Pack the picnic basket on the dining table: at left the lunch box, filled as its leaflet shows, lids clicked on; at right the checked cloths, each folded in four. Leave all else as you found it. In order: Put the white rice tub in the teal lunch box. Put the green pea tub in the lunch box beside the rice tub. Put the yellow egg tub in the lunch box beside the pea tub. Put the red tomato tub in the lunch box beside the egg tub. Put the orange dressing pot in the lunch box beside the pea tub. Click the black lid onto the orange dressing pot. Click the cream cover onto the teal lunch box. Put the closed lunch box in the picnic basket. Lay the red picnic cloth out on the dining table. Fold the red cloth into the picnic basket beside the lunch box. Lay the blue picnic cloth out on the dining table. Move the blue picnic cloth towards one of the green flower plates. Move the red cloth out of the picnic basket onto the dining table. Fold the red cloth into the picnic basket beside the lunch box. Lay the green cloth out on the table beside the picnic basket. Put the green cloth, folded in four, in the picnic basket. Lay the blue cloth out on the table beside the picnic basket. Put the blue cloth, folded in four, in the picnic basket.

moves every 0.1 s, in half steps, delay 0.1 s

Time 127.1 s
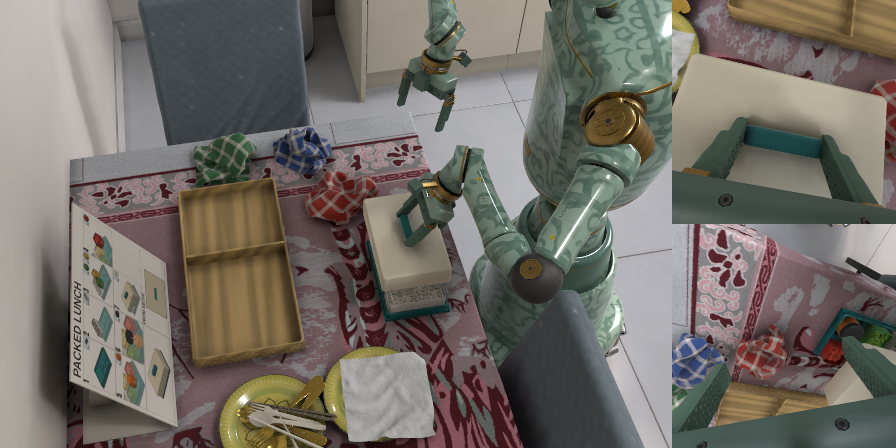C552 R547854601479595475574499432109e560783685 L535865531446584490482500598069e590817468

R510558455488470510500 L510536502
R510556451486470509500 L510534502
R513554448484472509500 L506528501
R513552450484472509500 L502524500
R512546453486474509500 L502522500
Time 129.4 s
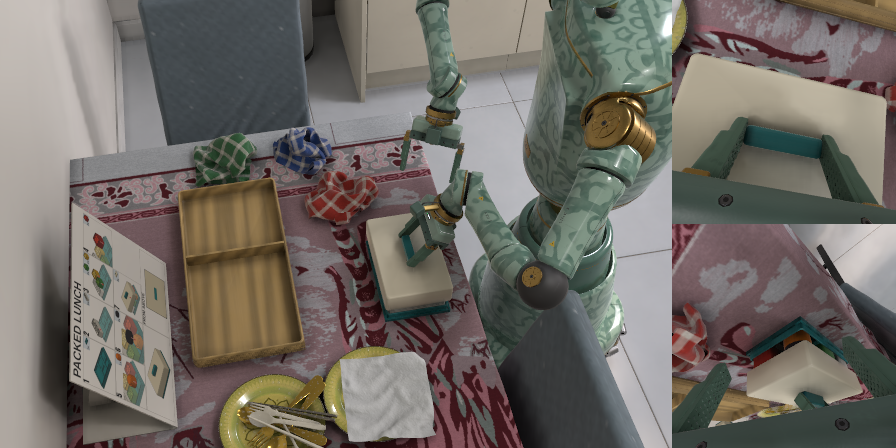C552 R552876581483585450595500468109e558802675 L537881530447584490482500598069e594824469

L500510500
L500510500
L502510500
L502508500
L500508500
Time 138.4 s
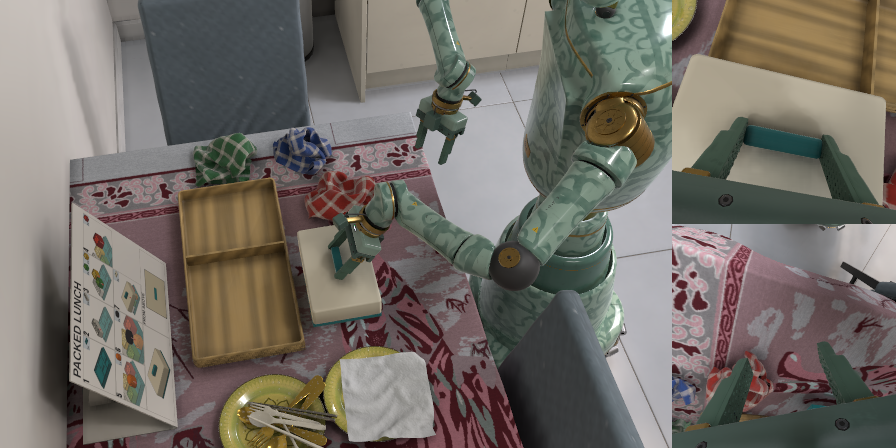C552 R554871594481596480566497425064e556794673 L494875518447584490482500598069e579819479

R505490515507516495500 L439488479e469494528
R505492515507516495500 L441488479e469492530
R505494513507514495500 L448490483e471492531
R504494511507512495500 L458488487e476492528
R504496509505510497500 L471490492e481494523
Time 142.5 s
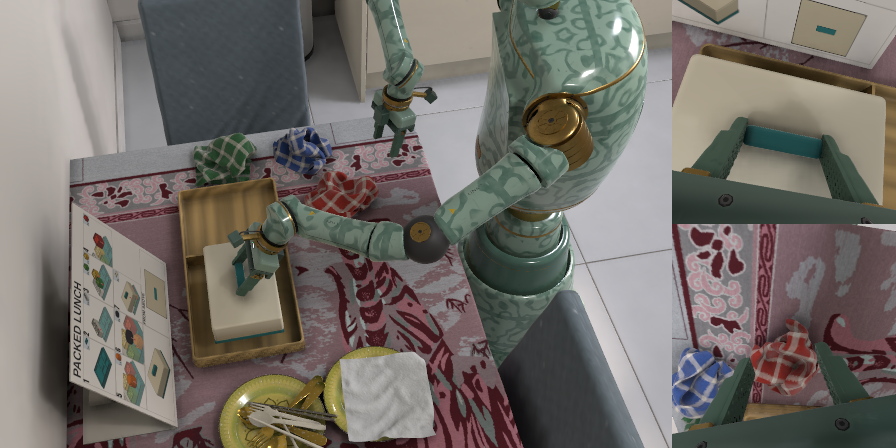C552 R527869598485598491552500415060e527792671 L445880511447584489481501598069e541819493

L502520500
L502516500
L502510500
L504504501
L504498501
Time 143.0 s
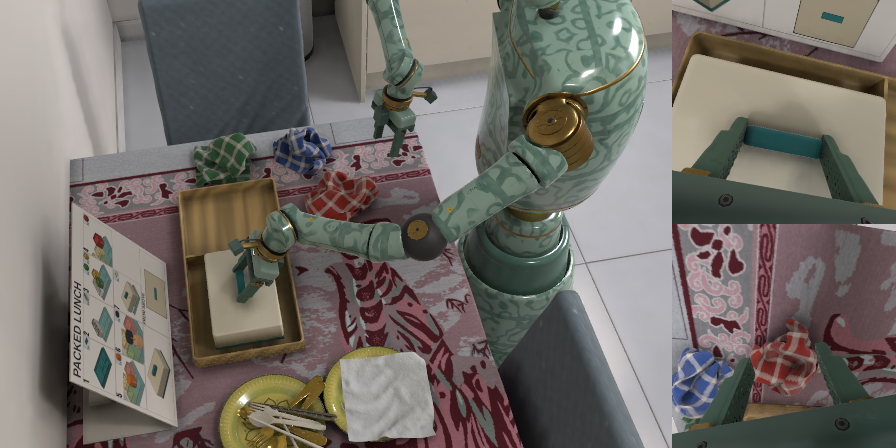C552 R527869598485598491552500415060e527792671 L444886511447584489481500598069e541821495

hold
hold
hold
L500496500
L500500500
L502500500502500502500
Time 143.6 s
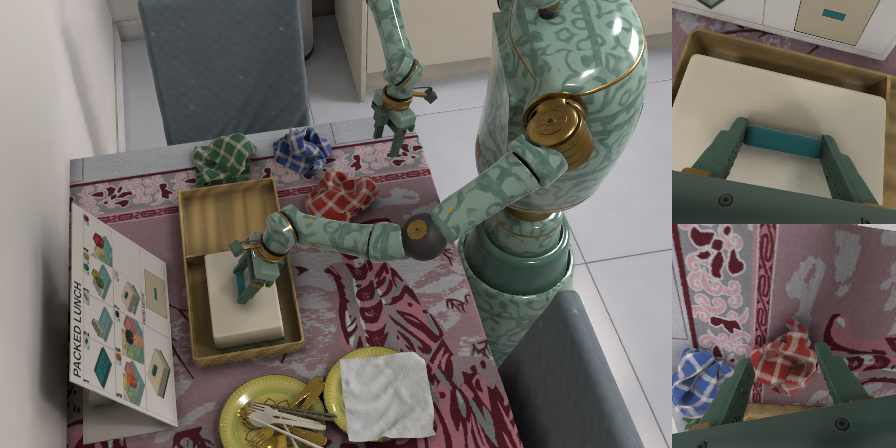C552 R527869598485598491552500415060e527792671 L444887511447584489481501598069e541821496

L502500500
L502500500
L502502500
L502502500
L502500500
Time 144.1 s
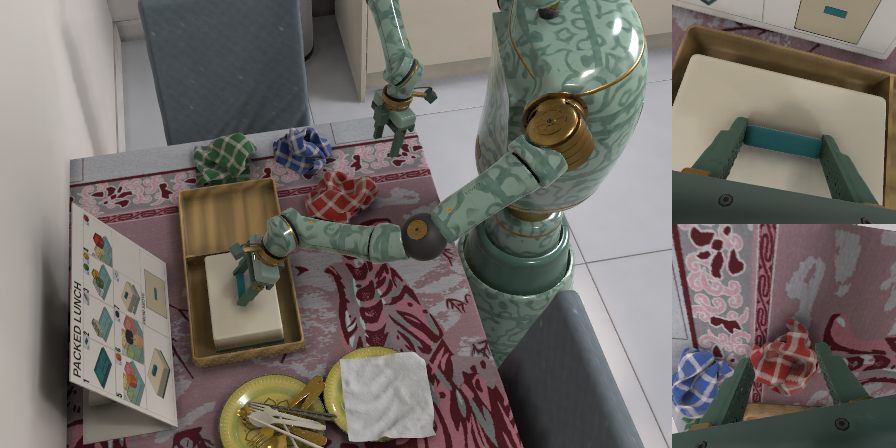C552 R527869598485598491552500415060e527792671 L444889511446583490481500598069e541822496

L504502501
L504504501
L504506501
L502496500500500500500
hold
hold
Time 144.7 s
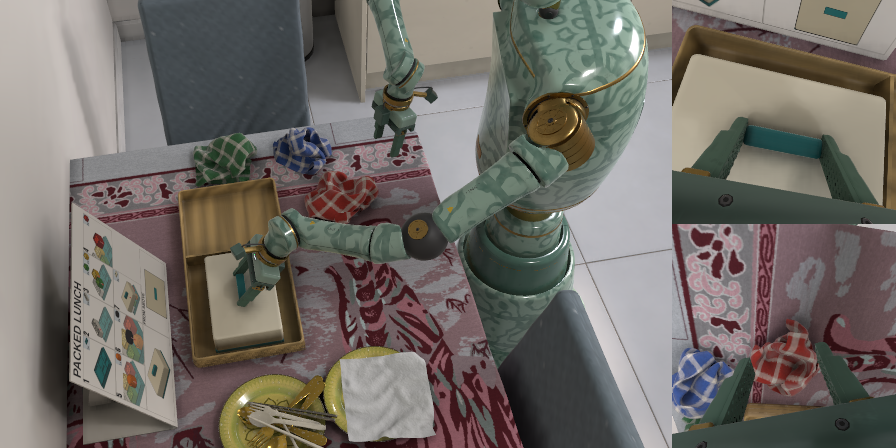C552 R527869598485598491552500415060e527792671 L444889511445583490481500598069e541823496

hold
hold
hold
L502494500
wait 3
L502494500500500500523
L502498500
hold
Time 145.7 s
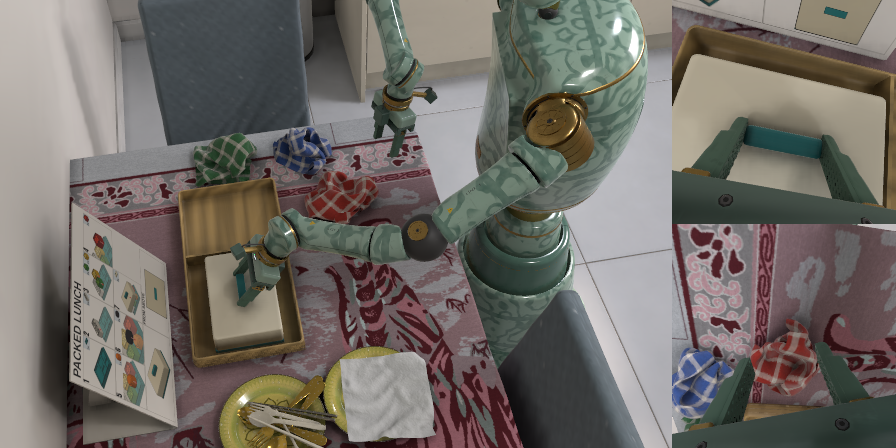C552 R527869598485598491552500415060e527792671 L444889511445583490481500598089e541822496

hold
hold
L500500500
hold
hold
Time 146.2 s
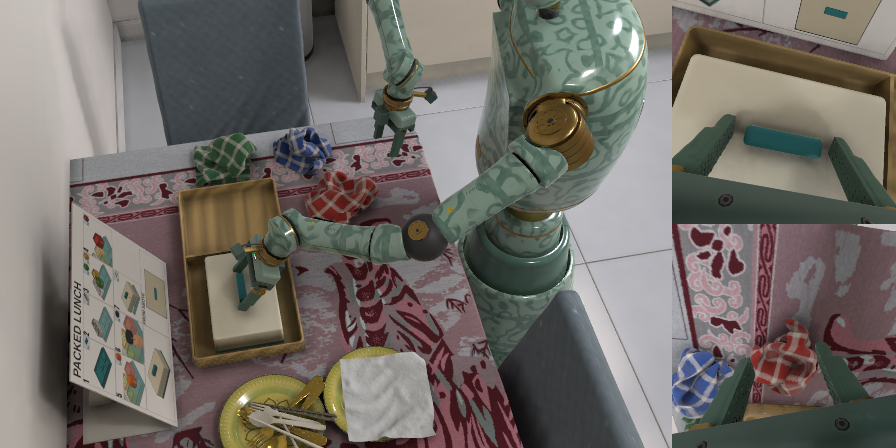C552 R527869598485598491552500415060e527792671 L444889511445583490481500598092e541822496

L502498500
L506492501
L510486502500500498500
L512476502
L516466503500500500496
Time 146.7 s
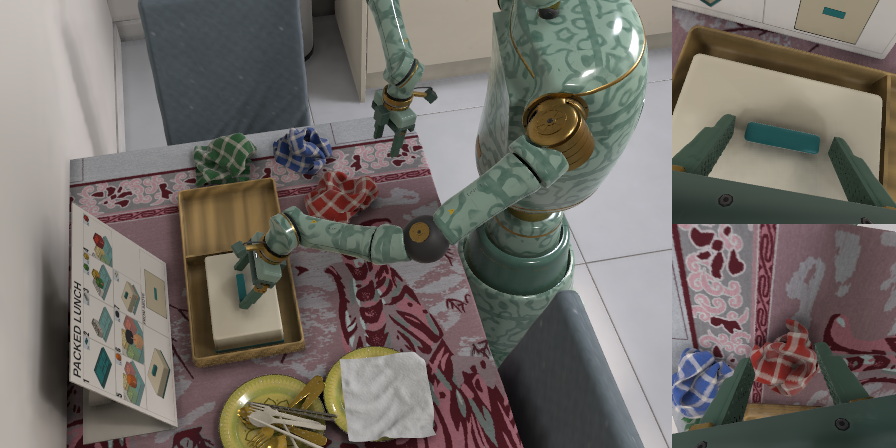C552 R527869598485598491552500415060e527792671 L446886511446583490481500598092e542822493

L524458503500504500500
L530454502502508500495
L536454502502512502500
L540456502502518502496
L547456500499524504500
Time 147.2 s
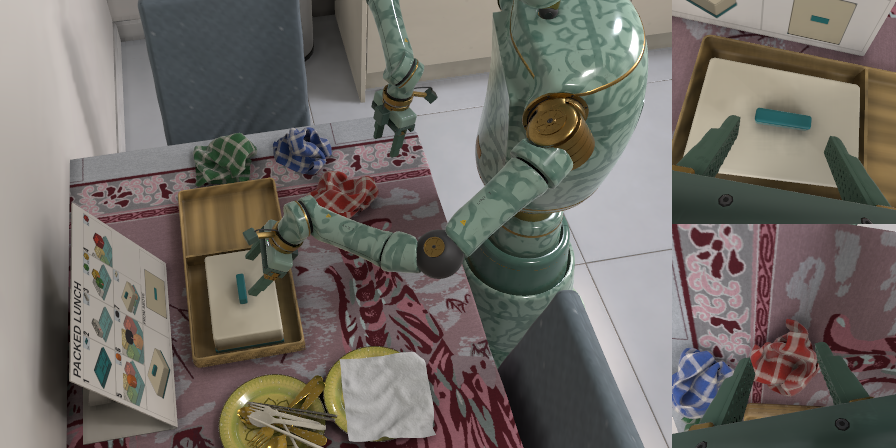C552 R527869598485598491552500415060e527792671 L454875512444583495490499599079e549819481

L551458499501530504495
L554460497501534504500
L556460497501536506495
L555460499501536506500
L555460499503536507500
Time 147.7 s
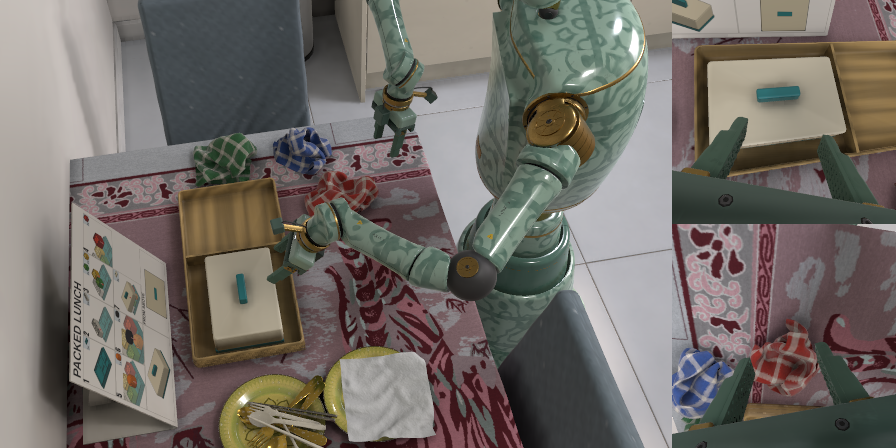C552 R527869598485598491552500415060e527792671 L468864511440579513520499598069e563812465

L553464501503536507500
L550468504505534505500
L547472508507534506500
L545476511509534508497
L540480515510536508500
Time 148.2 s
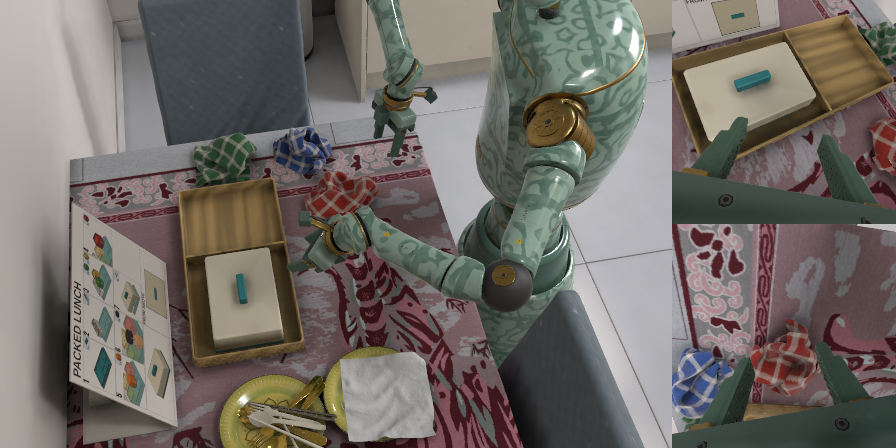C552 R527869598485598491552500415060e527792671 L482856512443574535549497587066e575805456

L537482516511534506500
L537484516513534507500
L537484516512534509500
L537482516512534509500
L537482516512532509497
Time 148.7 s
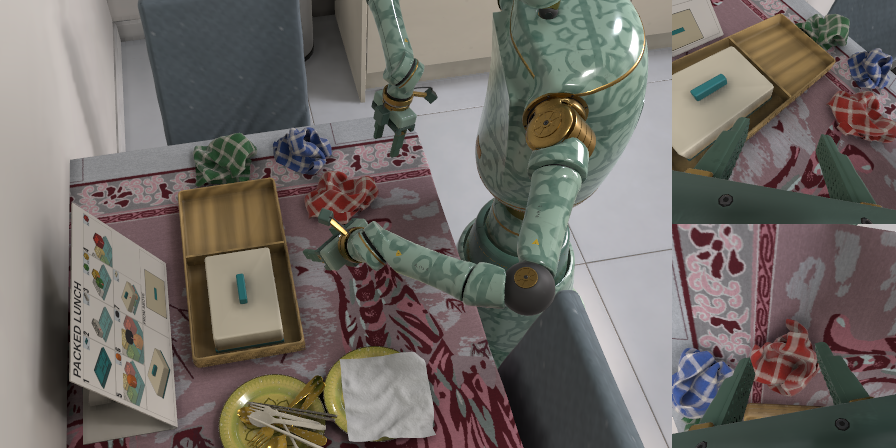C552 R527869598485598491552500415060e527792671 L492851516453566559574493567066e583802453

L537484518512532509500
L537484516511534506500
L538484514511534506500
L538484514512534509500
L539484517512534509500
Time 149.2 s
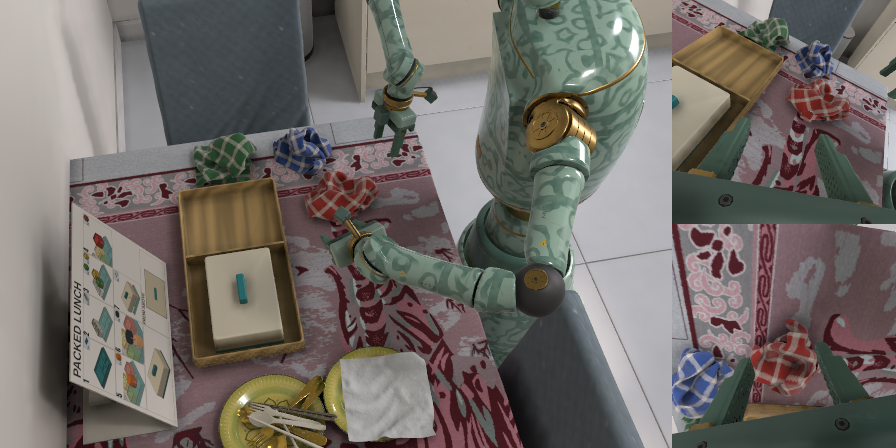C552 R527869598485598491552500415060e527792671 L503847520471554579592494538063e586802452

L540482515513532507497
L540482515513532507500e498498500
L540484515512532509500
L534486511511530506500
L531488509507524504500
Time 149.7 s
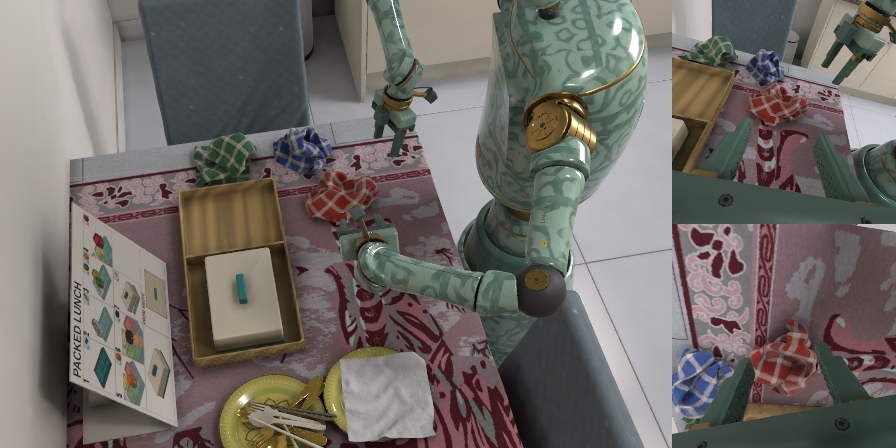C552 R527869598485598491552500415060e527792671 L512843523490545589599497512060e586803452

L523490507505518503500
L517494506503512503500
L507496504502508502500
L502498500
hold
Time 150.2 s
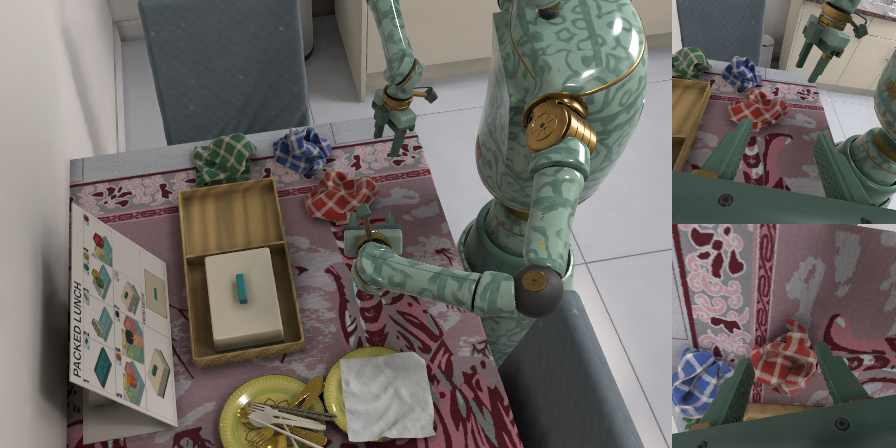C552 R527869598485598491552500415060e527792671 L516841524499542591600499502060e585804453

hold
B500501501
B500506511
B499515528
B499524544
L504500493 B499528551
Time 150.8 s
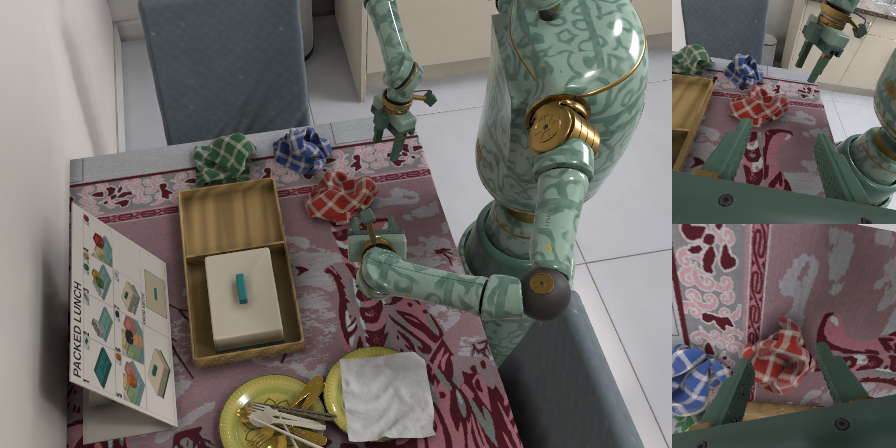C552 R527869589486598489557499418060e521792658 L520841515494542590600499507060e596804445

B499526547
B499518533
L500496508500500500500 B499508515
hold
hold
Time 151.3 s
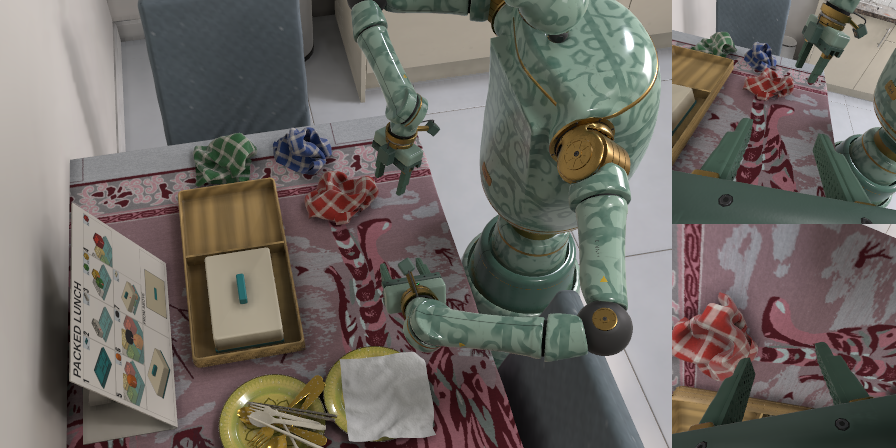C552 R529869568487598488566500425060e515792641 L530841494483542589598499519060e611804435

hold
hold
hold
hold
R499500504498504498500
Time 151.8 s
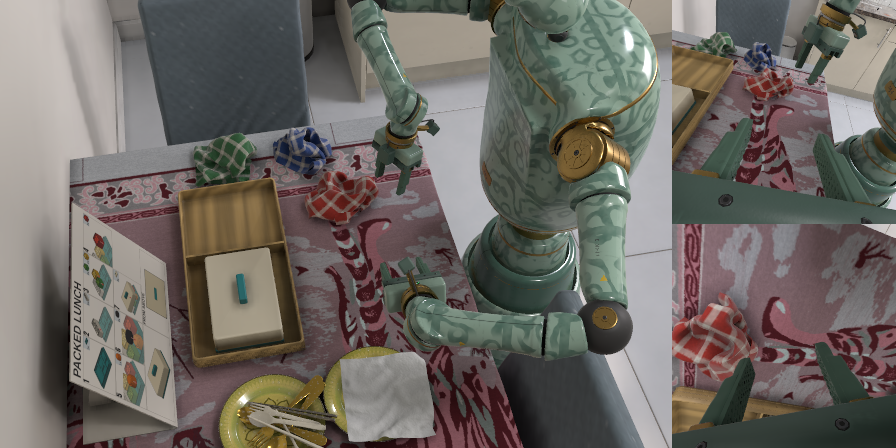C552 R529869568487598488566500425060e515792641 L530841494483542589598499519060e611804435

R501502506499510496500
R500504510497514493500
R499506512496518489497
R499508516497524487500
R496510520497530487500
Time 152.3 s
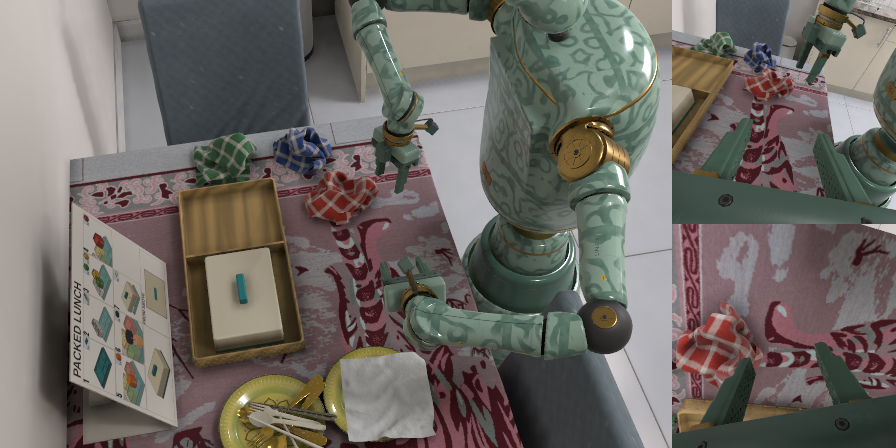C552 R528870571492599487557494418057e516795646 L530841494483542589598499519060e611804435

R498510520495530485500
R498510520493530484500
R498510520495530485500
R498510520495530485500
R498508518495530485500
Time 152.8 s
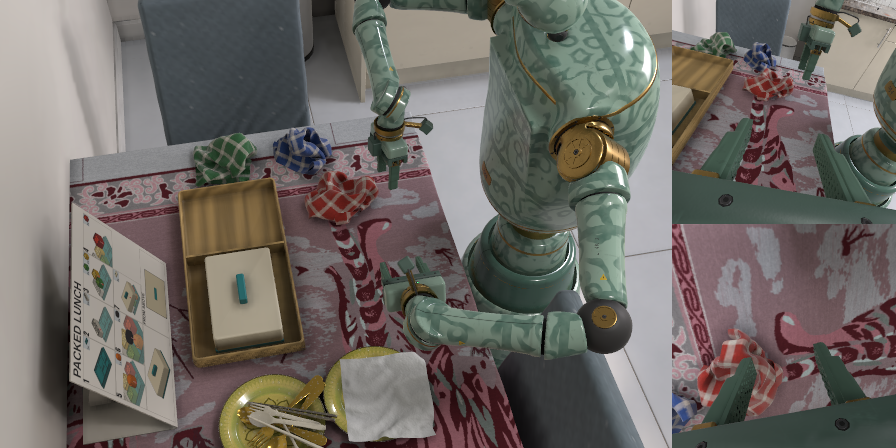C552 R528873576502599484530484406057e520800656 L530841494483542589598499519060e611804435

R496508518495530485500
R496508518495530485500
R498510518495530485497
R496508518493530484497
R496510520495530485500
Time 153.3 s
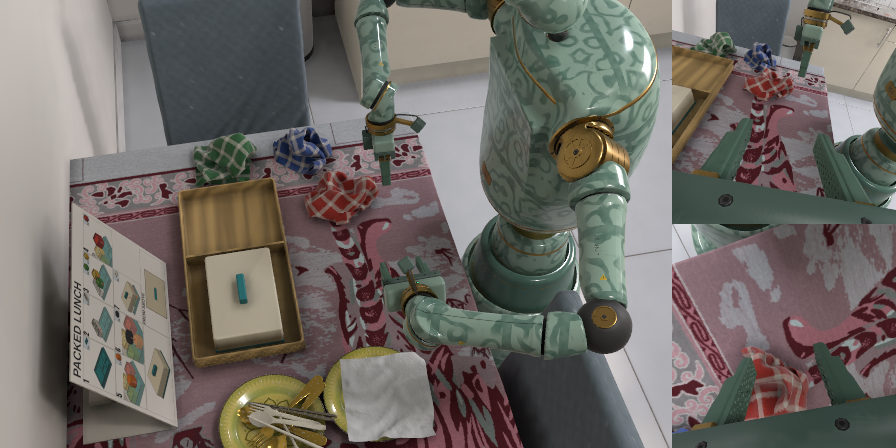C552 R527875581510597477499477403057e525805665 L530841494483542589598499519060e611804435

R496508518495530485500
R498508518495530485500
R496508518493530484500
R496510520495530485500
R494508517495530485500
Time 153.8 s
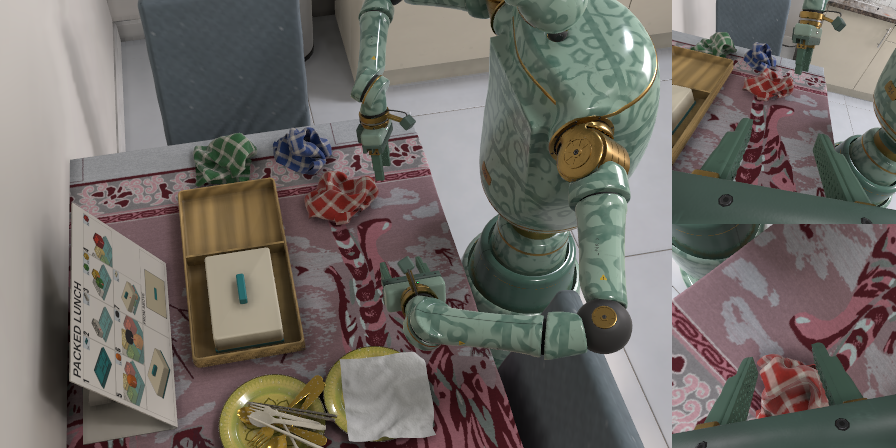C552 R526878585517593468469474409054e531809673 L530841494483542589598499519060e611804435

R496508518495530485500
R496508518495532485500
R496508518495532485497
R494508517493530484500
R494510517493530484500
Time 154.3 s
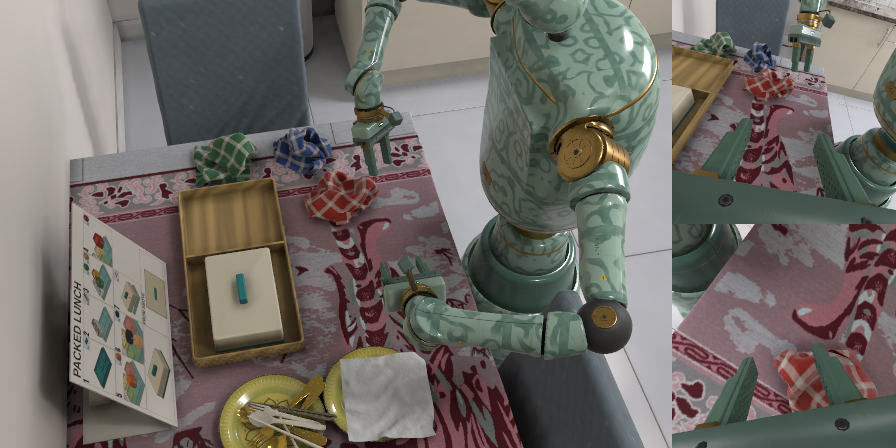C552 R524880591520588458438478425051e537811680 L530841494483542589598499519060e611804435

R494508517495530485500
R494508517495530485500
R494508517495530485500
R494508517495530485500
R494506519495530485500
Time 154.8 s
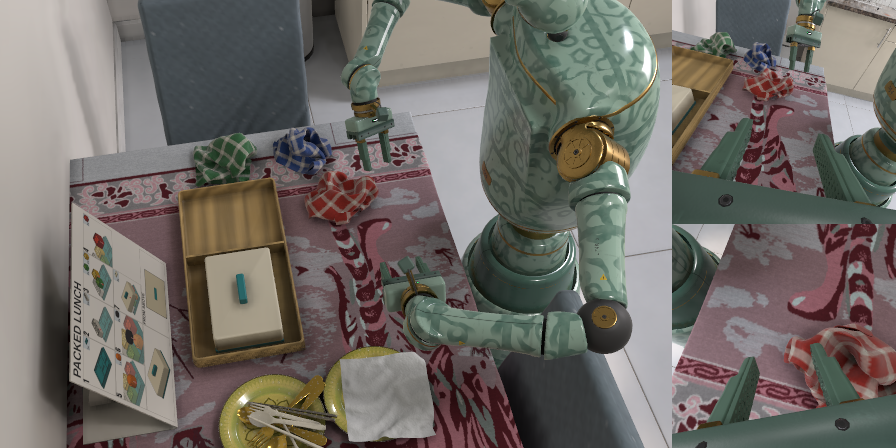C552 R523883595519584449418485444051e543813685 L530841494483542589598499519060e611804435

R494508519495530485500
R494508519495530485500
R494508517495530487500
R493508515495526487500
R496506511496522489500
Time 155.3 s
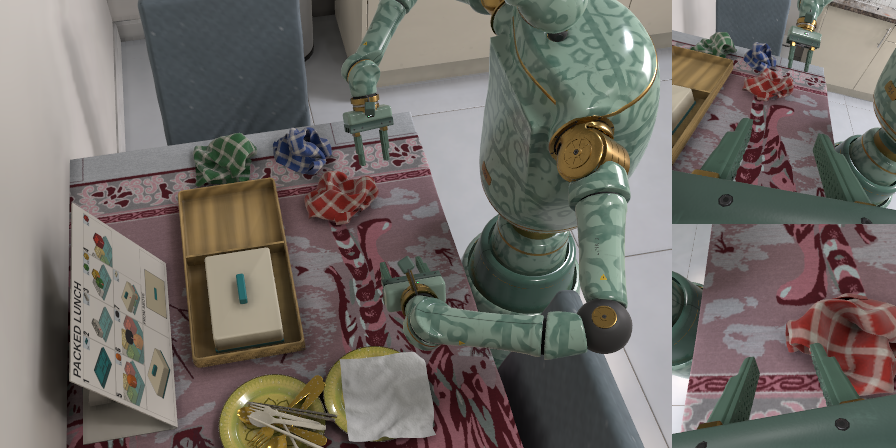C552 R521885600515579440405495470051e549813689 L530841494483542589598499519060e611804435

R496504509498516491500
R496502507497512495500
R499502504498506498500
hold
hold
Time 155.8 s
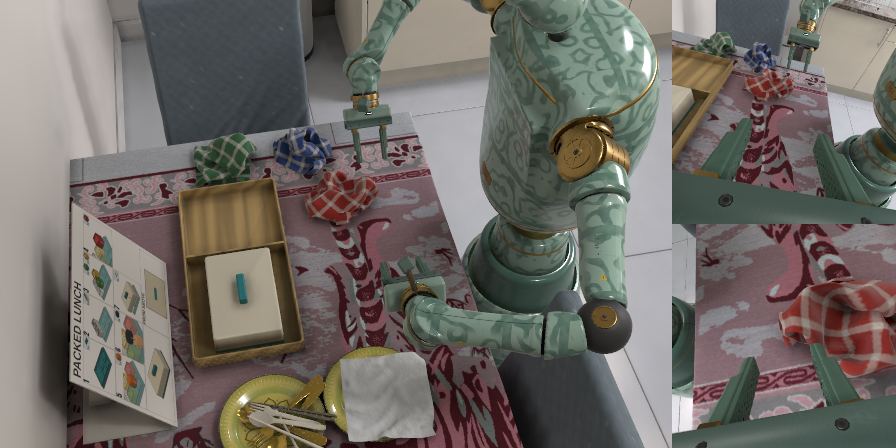C552 R520886601513577437402500481051e550813691 L530841494483542589598499519060e611804435

R500498500
R500500500500500500494
R500504498498500500500
R503510495498500500491
R502516492496500499500
R502522490494500499496
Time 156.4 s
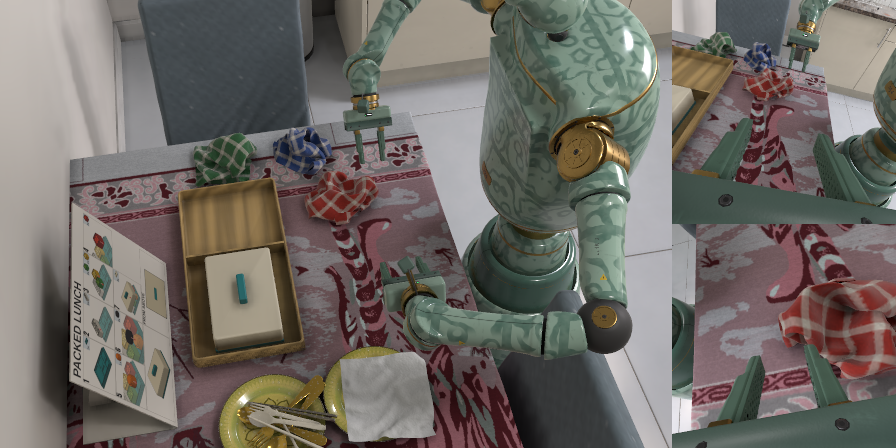C552 R521887600513576436402500481040e550815690 L530841494483542589598499519060e611804435

R501528488494500499500
R501532486494500501500
R503530484494500501500
R504528482494500499500
R503526484496500499500
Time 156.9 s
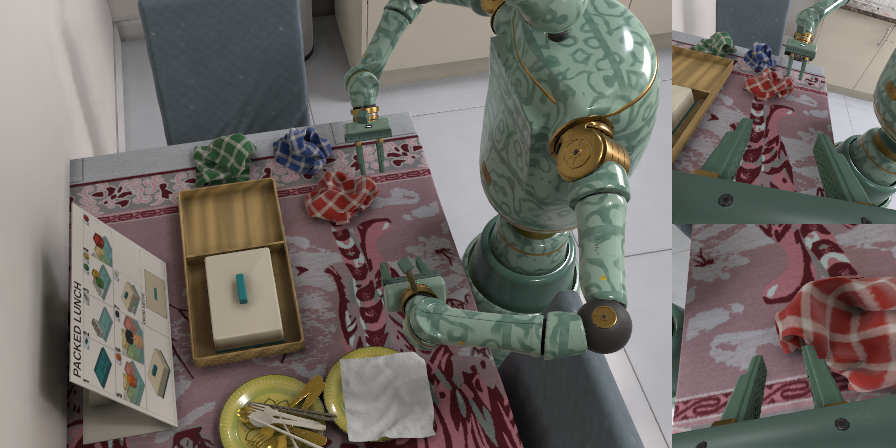C552 R521895597514572432402500480036e550821686 L530841494483542589598499519060e611804435

R503522484
R503518484
R504516482
R504516482
R504516482
